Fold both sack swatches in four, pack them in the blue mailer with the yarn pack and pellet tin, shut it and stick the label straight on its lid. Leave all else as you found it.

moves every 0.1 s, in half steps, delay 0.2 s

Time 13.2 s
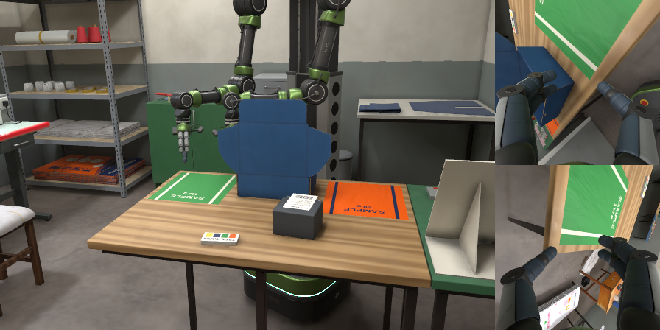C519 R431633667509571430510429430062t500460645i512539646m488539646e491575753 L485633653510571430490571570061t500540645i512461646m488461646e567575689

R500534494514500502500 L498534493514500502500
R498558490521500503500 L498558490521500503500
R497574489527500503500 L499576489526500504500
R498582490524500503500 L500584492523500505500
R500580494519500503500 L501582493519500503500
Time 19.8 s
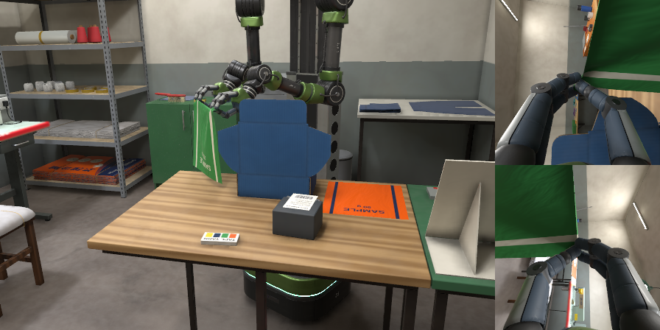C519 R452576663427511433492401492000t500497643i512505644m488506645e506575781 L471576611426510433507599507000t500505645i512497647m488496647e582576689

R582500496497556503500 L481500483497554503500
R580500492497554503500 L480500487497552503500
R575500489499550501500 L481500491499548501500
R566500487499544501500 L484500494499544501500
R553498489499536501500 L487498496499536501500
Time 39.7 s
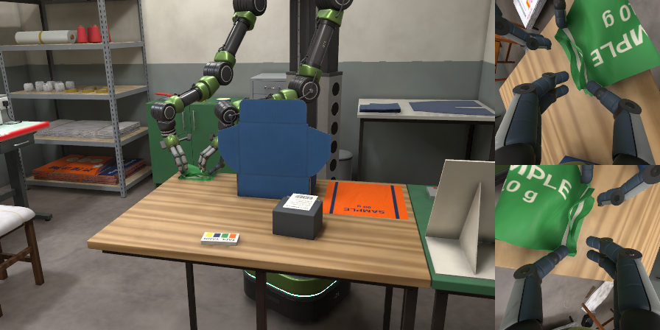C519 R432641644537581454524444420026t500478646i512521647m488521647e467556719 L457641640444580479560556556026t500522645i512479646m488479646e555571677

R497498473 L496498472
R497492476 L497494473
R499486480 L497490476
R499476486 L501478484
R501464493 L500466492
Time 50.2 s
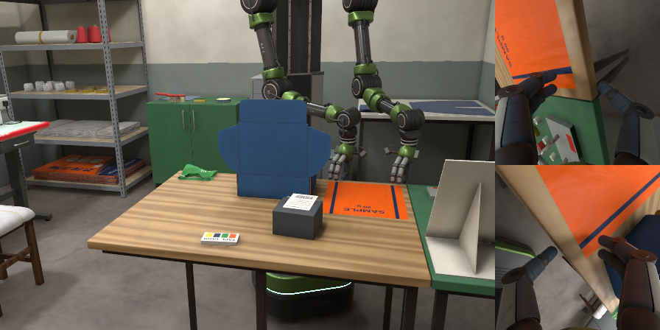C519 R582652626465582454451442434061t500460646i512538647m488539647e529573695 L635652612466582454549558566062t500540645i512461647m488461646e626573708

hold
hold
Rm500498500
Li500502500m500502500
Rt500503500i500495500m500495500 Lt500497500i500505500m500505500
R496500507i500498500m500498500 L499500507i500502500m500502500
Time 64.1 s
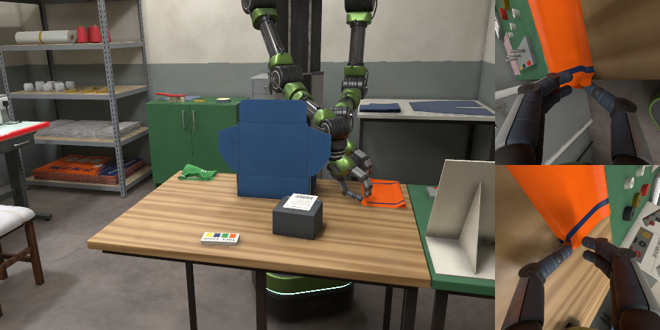C519 R590643571557571458556429457015t500483646i512515647m488515647e535559660 L605644625556571457444571543016t500517645i512484646m488484647e615575720

R495454520500506503500t500487500 L511442502499516501500m500487500
R505450539502512504500 L543438501497534503500
R519460568500522506500m500503500 L575444501497552503500
R531474596499530507500 L596456504494566503500
R540488617496534507500 L604470513493574502500
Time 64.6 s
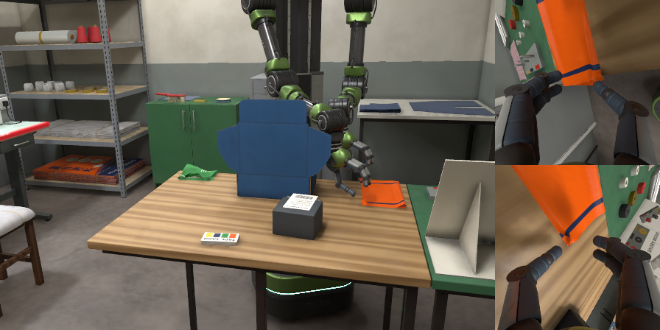C519 R588637574554572456556430455047t500467646i512531647m488532647e532563666 L606635625551571451447570548047t500533645i512469646m488469647e616576723

R540494626493534505500 L604482522493578502500
R540494628490534502500 L596492531493580502500
R537492628487532496500 L590502538493582502500
R536490630484530494500 L579512544490580502500
R534488629483526490500 L572520546489580503500
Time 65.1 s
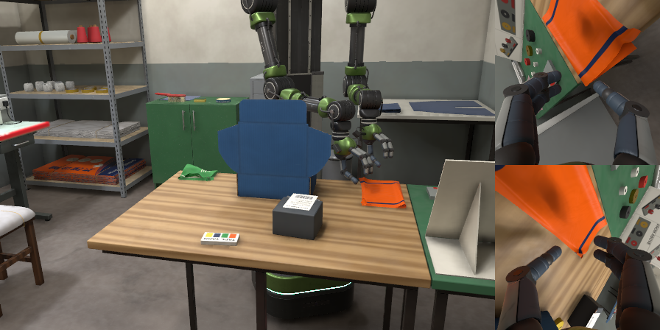C519 R595634596540572443548430446048t500467646i512532647m488532647e530571684 L624631627519570431474571565048t500533645i512468646m488468647e620576739

R534486629482524487500 L560526544486580503500
R536488627484522482500 L551530536482578505500
R540498623483520480500 L539530522478578504500
R541510616483516480500 L529528507476574503500
R540524599484512482500 L517522494473568500500
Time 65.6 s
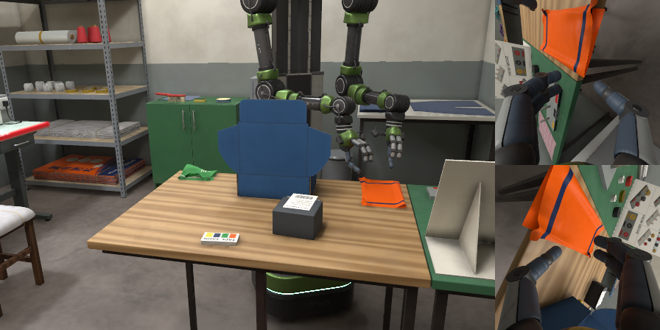C519 R603632622534561428531421448048t500467646i512532647m488532647e520576704 L637636635474562426509578562048t500533645i512468646m488468647e615576743

R538532580487508485500 L506516487476560497500
R533534559490504491500 L501510484479548497500
R523532543493502493500 L498506485484536497500
R514522526 L495502490490522496500
L497500494494512497500
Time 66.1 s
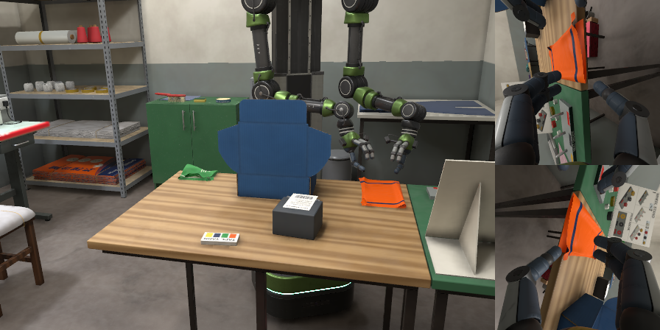C519 R610637637534551421521414454048t500467646i512532647m488532647e518576707 L639639633447551432529586542048t500533645i512468646m488468647e618576735

hold
hold
hold
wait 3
R497498500 L496498502
L494498500
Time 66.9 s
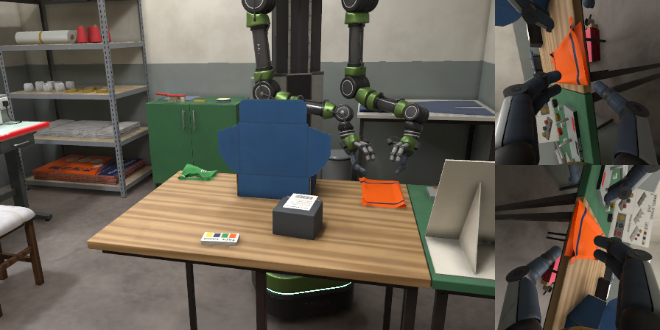C519 R611639638534550420520413454048t500467646i512532647m488532647e518576707 L638639632444550434532587538048t500533645i512468646m488468647e619576733

hold
L497498500
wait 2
R499506501497500497500t500501500i500499500m500499500 L499506501497500503500t500499500i500501500m500501500
R500512500493498496500 L496512502493500505500
R501522499488500495500 L493522502490500508500
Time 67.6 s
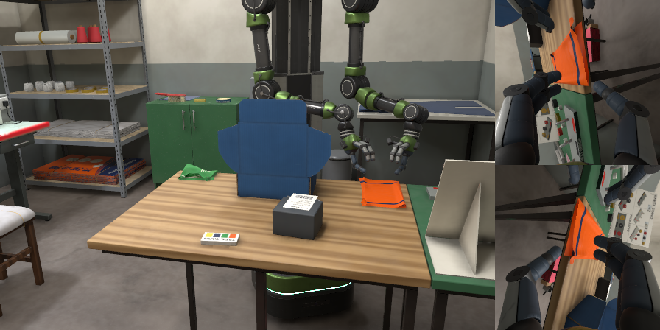C519 R611639638534550420520413454048t500467646i512532647m488532647e518576707 L638639632444550434532587538048t500533645i512468646m488468647e619576733

R503530497484500494500 L489528501488500510500
R504536496481500491500 L487536499485500513500
R504542493478500491500 L487542496481500515500
R502546486477500490500 L488546489481500515500
R499548477477500490500 L486548482481500515500
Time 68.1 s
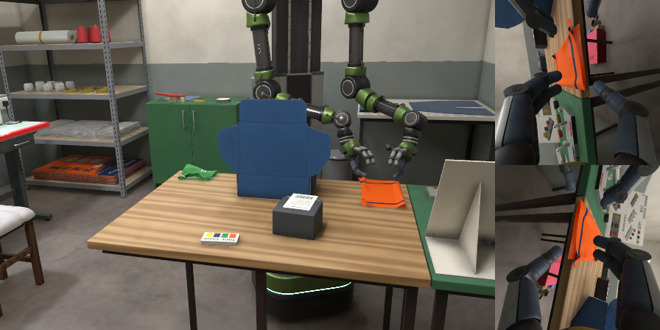C519 R612645637536540416516408464046t500468646i512531647m488531647e519576707 L636644631440540430526592530046t500532645i512469646m488469647e620576732

R493538469483498492500 L486538471485500513500
R490524464488498495500 L487524464
R488508462 L487508461
R487500464497500497500 L488500462496500502500
R489496471 L490496469
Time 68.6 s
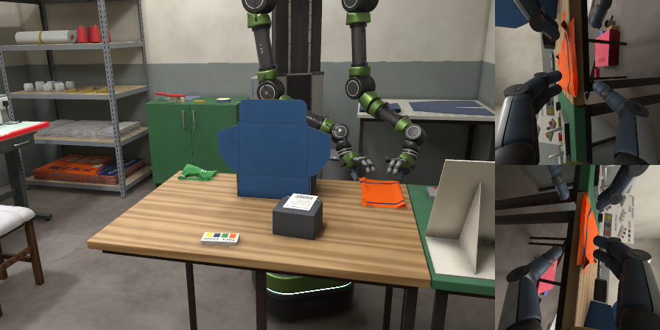C519 R611651631538528412511404474046t500468646i512531647m488531647e523576705 L634651626437528427518596522046t500532645i512469646m488469647e624576726

R492494476 L492494476
R495496485 L494496486500500500500
hold
hold
Rt500505500i500496500m500495500 Lt500496500i500504500m500504500
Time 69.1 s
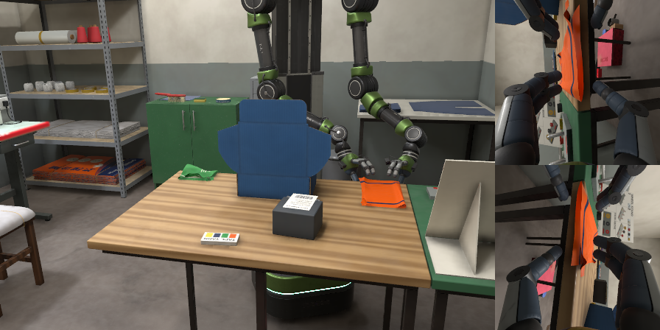C519 R610650627538528412511404475046t500468646i512531647m488531647e523576704 L633651621437527427518596521046t500532645i512469646m488469647e626576723

Ri500495500 Lt500495500i500505500m500505500
Rt500505500i500495500m500495500 Lt500495500m500505500
Rt500505500i500495500m500495500 Lt500495500i500505500m500505500
Rt500505500i500495500m500495500 Lt500495500i500505500m500505500
Rt500505500i500495500m500495500 Lt500495500i500505500m500505500
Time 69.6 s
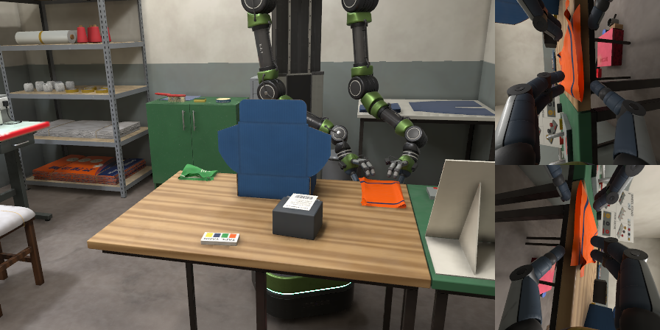C519 R610651626538528412511404475035t500473646i512526647m488526647e523576704 L633651621437527427518596521036t500527645i512474646m488474647e626576722

Rt500505500i500495500m500495500 Lt500495500i500505500m500505500
Rt500505500i500495500m500495500 Lt500495500i500505500m500505500
Rt500505500i500495500m500495500 Lt500495500i500505500m500505500
Rt500505500i500495500m500495500 Lt500495500i500505500m500505500
Rt500505500i500495500m500495500 Lt500495500i500505500m500505500
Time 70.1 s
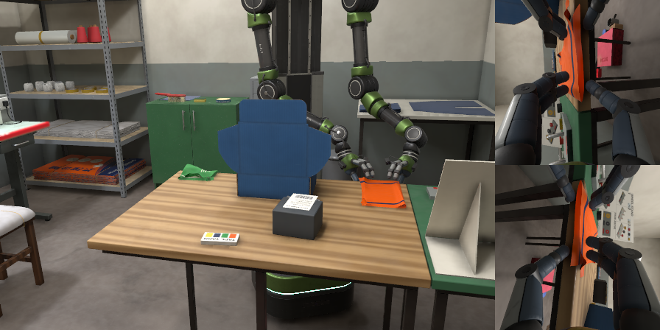C519 R610650626538528412511404475021t500481646i512519647m488519647e523576704 L633651621437527427518596521021t500520645i512481646m488481647e626576722

Rt500505500i500495500m500495500 Lt500495500i500505500m500505500
Rt500505500i500495500m500495500 Lt500495500i500505500m500505500
Rt500505500i500495500m500494500 Lt500495500i500505500m500505500
Rt500505500i500495500m500494500 Lt500495500i500505500m500505500
Rt500505500i500495500m500494500 Lt500495500i500505500m500506500
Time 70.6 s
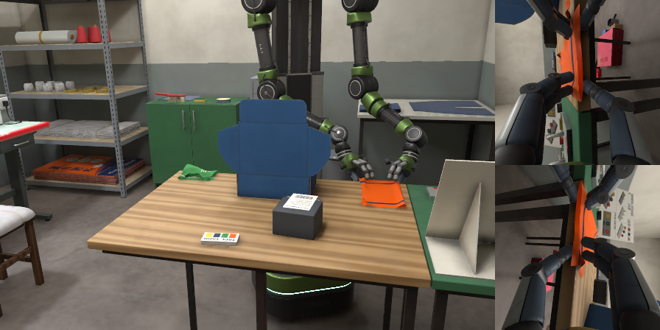C519 R610651626538528412511404475008t500487646i512513647m488512647e523576704 L633651621437527427518596521009t500513645i512487647m488487647e626576722

Rt500505500i500495500m500494500 Lt500495500i500505500m500506500
Rt500506500i500495500m500494500 Lt500495500i500505500m500506500
Rt500506499i500494499m500493499 Lt500495500i500505500m500506500
Rt500507499i500494500m500492499 L499498501t500493499i500506499m500507499
Rt500503498i500493499m500496498 Lt500498499i500507499
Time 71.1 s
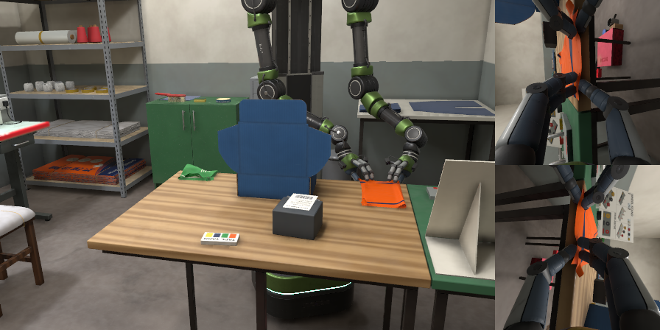C519 R610650626538528412511404475000t500492647i512507647m488508649e523576704 L633650621437527427518596521000t500508647i512492648m488493648e626576722

Rt500505498i500497499m500494498 Lt500493497i500505498m500507497
Rt500511496i500494497m500489496 Lt500489495i500508496m500510495
Rt500515493i500491495m500486494
R499496501t500516493i500490495m500485494 L499496501
R499482507501500501500t500516492i500489495m500484493 L500482506501500499500m500510496
R499466513504500501500t500516492i500489495m500483492 L502464513504500496500
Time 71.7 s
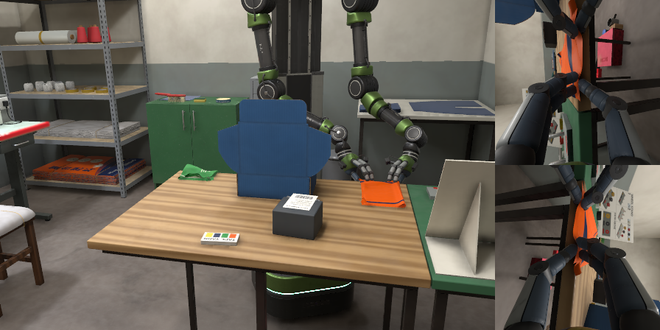C519 R610650626539527412511404475000t500494647i512505647m488508649e523575704 L633650621437527427518596521000t500508647i512493648m488493648e626576722

R501442520510500504500 L505440518508500494500t500489495i500509497m500511496
R502420521514498505500t500511494i500492496m500487494 L504418522512500490500t500487494i500510496m500511495
R504402520519498509500t500508497i500494498m500490496 L504402520516502488500t500486494i500511496m500512495
R501394517523496510500 L502392515520504483500t500485493i500512495m500513494
R501388514526496510500 L502388513522504482500t500484492i500513494m500514494
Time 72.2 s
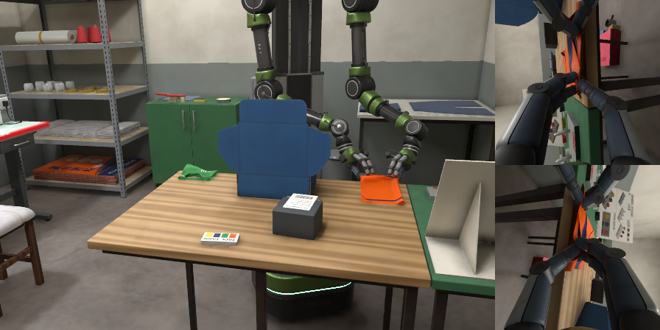C519 R611643628538531413512405471000t500495646i512505647m488507649e519576706 L633644623438532428520595524000t500508647i512493648m488494648e623576727

R501388511529494510500t500508496 L502388510525504482500t500483492i500514494
R502392513529494510500 L502390510525504482500
R502400510527496509500 L502398510523504483500m500514493
R502416510523498507500 L500414508518504486500
R500434508517498505500 L499432507515504489500
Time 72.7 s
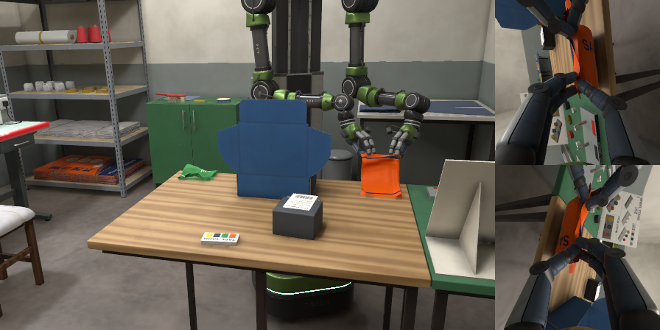C519 R611623631538548421519412456000t500495646i512506648m488507649e517576707 L634624626441548435531587537000t500507647i512493648m488494648e620576731

R499456507 L499456504
hold
R497490503501500501500
hold
hold
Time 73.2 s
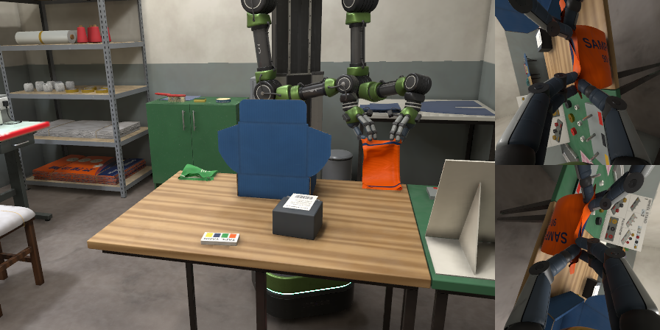C519 R612611632537558428523419447000t500495646i512506648m488507649e520576705 L634611627443559442538581544000t500507647i512493648m488494648e622576728

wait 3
Rt500510496i500492496m500488495
Rt500511495i500491496
R496500496t500513494i500490495m500486494 L498498496
R491504481503498500500t500514493i500489494m500485493 L495502482503502500500
R487508461507494498500t500515492i500488494m500484492 L490506464507502498500
R482512443510492498500 L485510443510504498500
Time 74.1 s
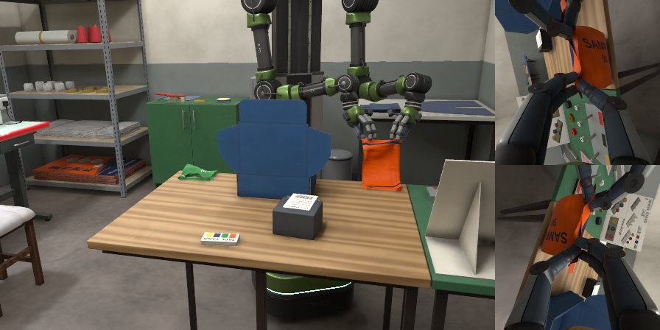C519 R612611632537558428523419446000t500495646i512505648m488507649e520576705 L634611627443559442538581545000t500507647i512493648m488494648e622576728

R480520430513490498500 L483520430514506497500
R477536425518488498500m500484493 L482536424517510496500
R480556430523486499500 L484554431521512495500
R483574444527484497500 L487574445525512493500
R488588457530484500500 L490586458529510492500
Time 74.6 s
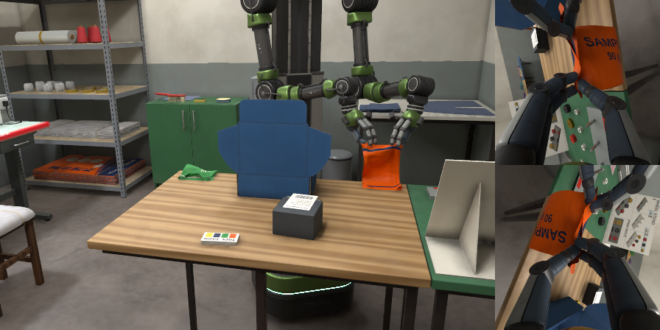C519 R609616621542564435526423441000t500496646i512505647m488507649e524575700 L631616615442564449541577549000t500507647i512493648m488494648e627574714

R488592462531488501500 L491592465529508489500
R490592467530492506500 L491590468529506486500
R490584469529496507500 L492582471525504485500
R492572473524498509500 L493572475520502483500
R493558480519498509500 L493556480515500487500
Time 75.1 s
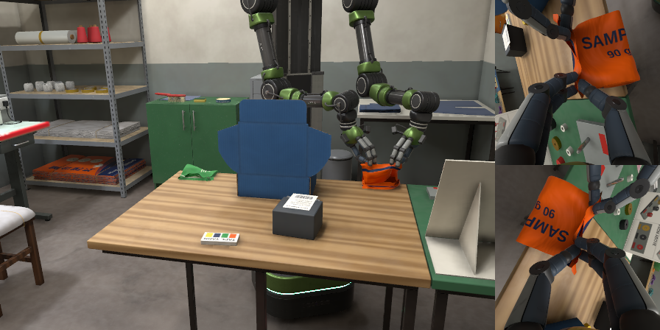C519 R607633612546575452532436430000t500496646i512505647m488507649e530572690 L629633607443575466549564560000t500507647i512493648m488494648e629569697

R494540486513500506500t500513493i500490495m500486493 L495540487509500490500t500486493i500512495m500513494
R497522492t500504496i500498497m500494495 L497520492t500495496i500504497m500504497
R495508493t500497499i500502499m500500497 L498506493t500501498i500500498m500499498
R495500490t500485500i500513499m500511498 L495498490t500513499i500488499m500487499
R494494486t500491501i500505500m500505499 L495494485t500506500i500496499m500494499
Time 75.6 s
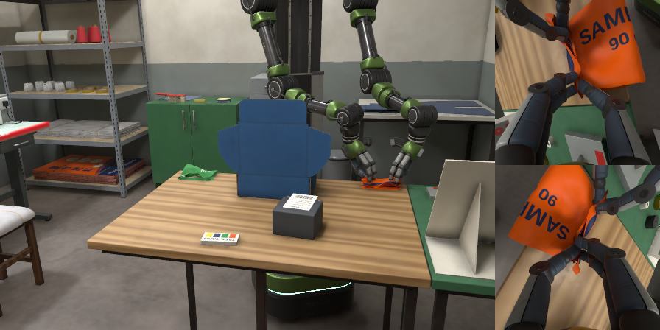C519 R606642609543581461535445424000t500495645i512506647m488507648e534569683 L629643604448581473553555564000t500507646i512493647m488494648e629565689

R493488478499500499500t500486501i500512500m500512500 L492488479499500501500t500513500i500489500m500487500
R493486478497500497500t500491500i500509500m500509500 L492486479t500508500i500492500
Rt500493500i500507500
L495494493
hold
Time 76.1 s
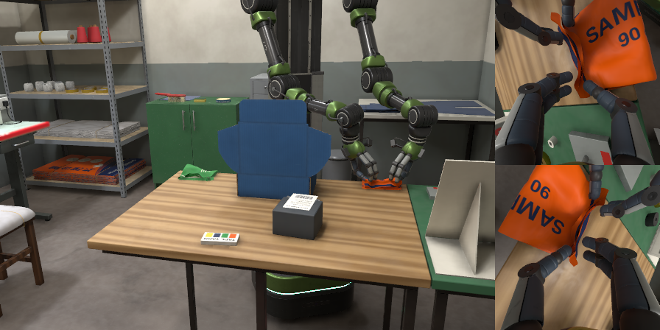C519 R605641606543581460534445424019t500481646i512517646m488517646e535569681 L628641601448581473553555564019t500519645i512483646m488482647e630564686

hold
hold
hold
R499502501504500504500t500499500i500502500 L499500501503500497500t500501500i500499500m500499500
R501506501510500507500 L500504503508500491500
R501510501519500509500 L499510504515500487500
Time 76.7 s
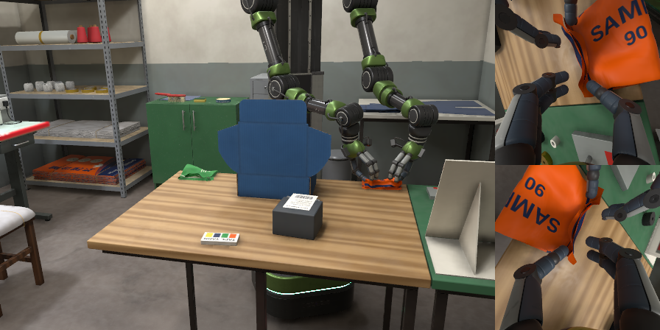C519 R605641605543581460534444425026t500478645i512520646m488521646e534569681 L628641599448581473553556564026t500522645i512479647m488479647e630563685

R503514503525500512500t500501500i500499500 L499514504520500483500t500499500i500501500m500501500
R501514501523500510500i500499500 L497514503520500483500t500499500i500501500m500501500
R500512503517500508500 L497512503515500487500
R497508503
hold
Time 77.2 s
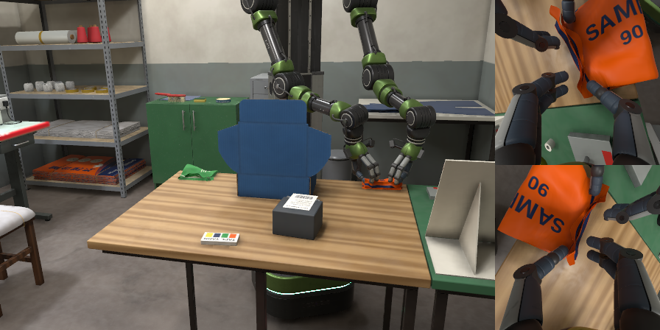C519 R606643605538587470537456418026t500478645i512521646m488521646e540564673 L628643600455587481557544569026t500522645i512479647m488479647e628559679

L497498503501500499500
Rt500504500i500496500m500497500 Lt500496500i500504500m500505500
Rt500505500m500496500 Lt500495500i500505500
Rt500505500i500495500 Li500505500m500505500
Rt500505500i500495500m500496500 Lt500495500i500505500m500505500
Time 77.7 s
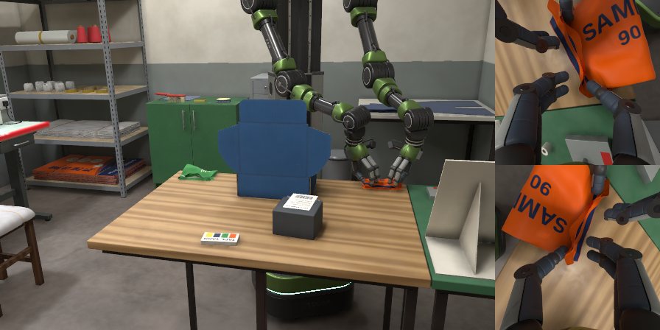C519 R605644605537589473538459417023t500480646i512520646m488520646e541563672 L628644600458589484558541570022t500520645i512480647m488481647e628558678

Rt500505500i500495500m500496500 Lt500495500i500505500m500505500
Rt500505500i500495500m500496500 Lt500495500i500505500m500505500
Rt500505500i500495500m500496500 Lt500495500i500505500m500506500
Rt500505500i500495500m500496500 Lt500495500i500505500m500506500
Rt500505500i500495500m500496500 Lt500495500i500505500m500506500
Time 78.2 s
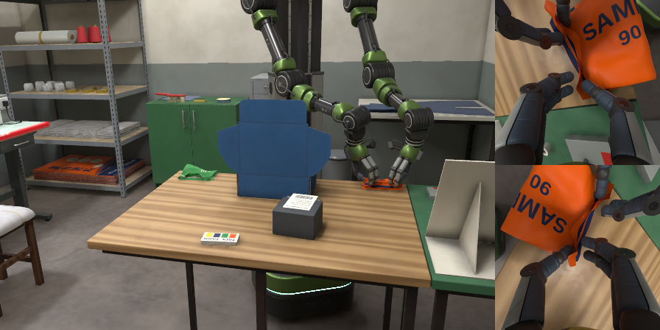C519 R605644605537589473538459417009t500487646i512513647m488515646e541563672 L628644600458589484558541570008t500513645i512488647m488488647e628558678

Rt500505500i500495500m500496500 Lt500495500i500505500m500506500
Rt500505500i500495500m500496500 Lt500495500i500505500m500506500
Rt500505500i500495500m500496500 Lt500495500i500506500m500506500
Rt500505500i500494500m500496500 Lt500498499i500507499m500506499
Ri500493499m500495500 Lt500496498i500504498m500505498
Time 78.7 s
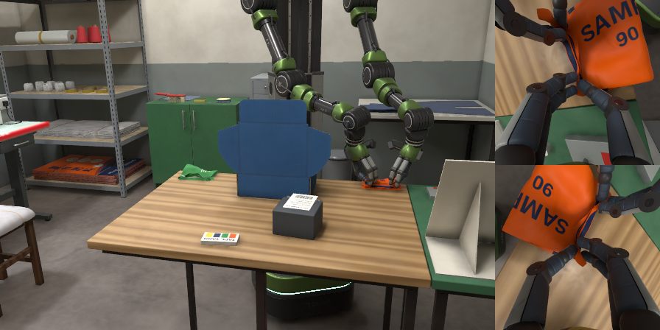C519 R605644605537589473538459417000t500494646i512507647m488509646e541563672 L628644600458589484558541571000t500509646i512492648m488494648e628558678

Rt500505499m500495500 Lt500490496i500508497m500509496
Rt500503499i500496498m500494500 Lt500485493i500510495m500512494
Rt500503498m500493499 Lt500482492i500513494m500514493
Rt500507497i500493497m500496498
Rt500512494i500489495m500493496
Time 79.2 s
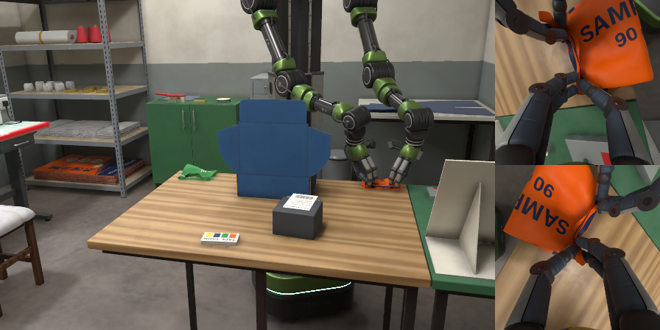C519 R605644605537589473538459417000t500494647i512507649m488506648e541563672 L628644600458589484558541571000t500509647i512493648m488495648e628558678

Rt500517492i500486494m500490495
Rt500518491i500485493m500489494 L500498503
R500496506499500499500 L500496506497500503500
R501494511494500497500 L502494510493500505500
R502492518488500495500 L504492517489500509500
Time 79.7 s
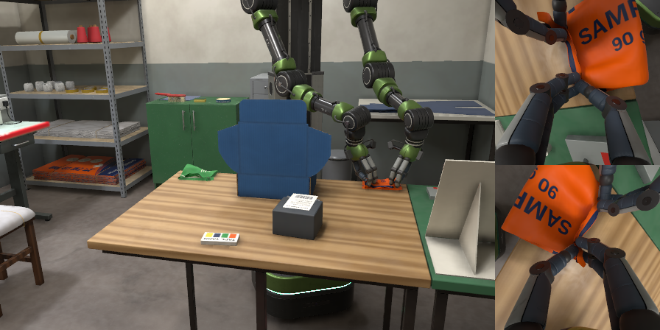C519 R605644605537589472538458417000t500494647i512506648m488506647e541564672 L628644600457589484558541570000t500505645i512496647m488497647e628558678

R503492524484500494500 L507492522488500510500
R503494527483500492500 L507494528486500512500
R503496527483500492500 L506496527486500512500
R502498518 L504498520489500509500
hold
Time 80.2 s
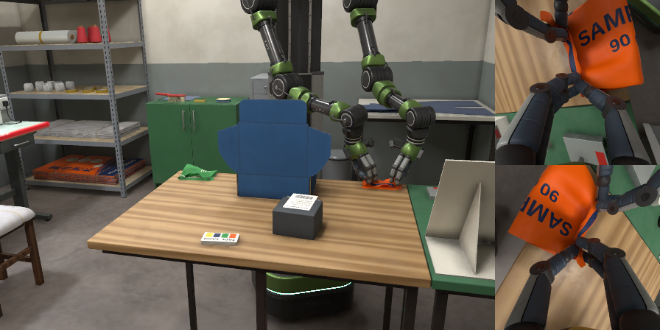C519 R606643609541584465536450421000t500494647i512506648m488506647e536568680 L629643604452584477555550567000t500505645i512496647m488497647e629564686

hold
R499498501499498499500
hold
hold
hold
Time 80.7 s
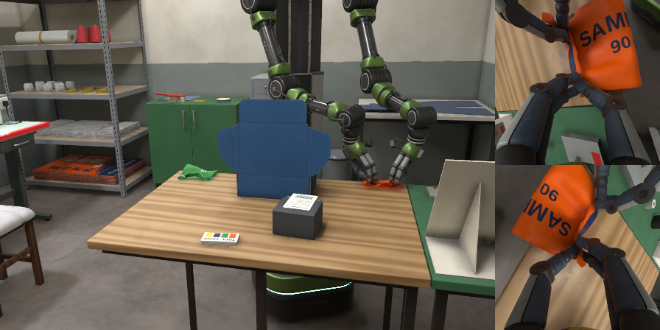C519 R607643610542583462535447423000t500494647i512506648m488506647e535569682 L629643605450583475554553566000t500505645i512496647m488498647e629565689

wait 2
R497502500 L499500499
R497502497 L498502496
R497504494 L497502494
R497504492m500489495 L495502493t500488494
R497500492t500510494i500491495m500494496 L495500493t500493496i500505497m500506497
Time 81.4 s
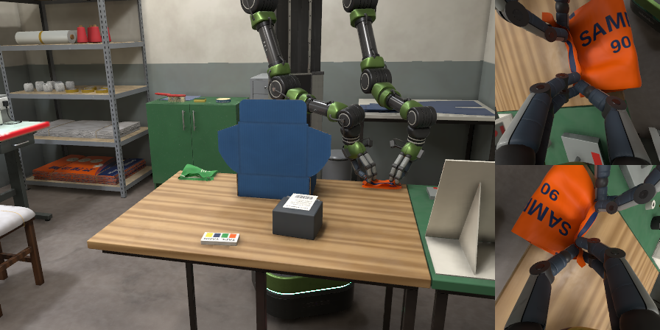C519 R606644610542583462536447423000t500494647i512506648m488506647e535569682 L629644605450583475554553566000t500505645i512496647m488498647e629565689

R495498493t500504497i500495497m500497498 L495498493t500498498i500501498m500501498
R495494490t500490499i500508499m500508500 L497494492t500511500i500489499m500488499
R494492489t500497499i500501499m500502500 L495490487t500505501i500496500m500494500
R494490483t500488499i500511499m500511500 L495488482t500513501i500488500m500486500
R492490479t500488500i500512500m500512500 L492490476t500512501i500488501m500487501
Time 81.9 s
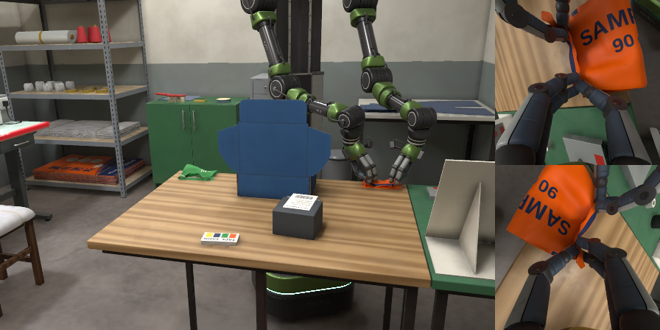C519 R606644608542583462536447423000t500491646i512508647m488508646e535568680 L628644603450583475554553566000t500509645i512492646m488493646e629564686

R492492473m500511500 L492492473i500490500m500489500
R492494471 L490494472t500506500
R490494469 L490494472m500498500
R490496469 L490496472
R490494472 L492492473
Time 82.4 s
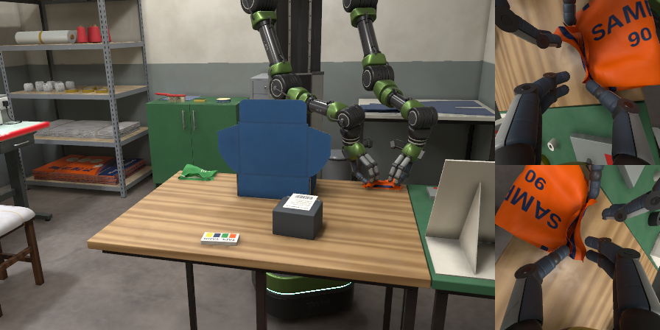C519 R605642603542583462536447423025t500478646i512520647m488521647e536567677 L627642598450583475554553566025t500522646i512480646m488479647e630560681

R492488476 L492488476497500500500
R494478483494502497500 L495476482494500503500
R495466490490502496500 L495468490492500506500
R497456500490500496500 L499456501492500506500
R499450510 L500450508
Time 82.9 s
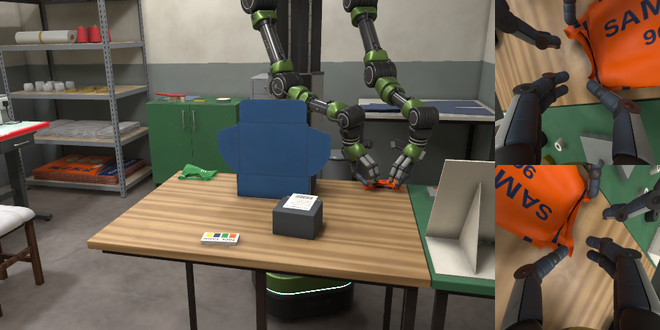C519 R603641598542582461535446424026t500478646i512521647m488521647e536566675 L626641593449582474554554565026t500522646i512479646m488479647e630558677

R502460510497500497500 L502458510
R500476508
hold
L499496501
hold
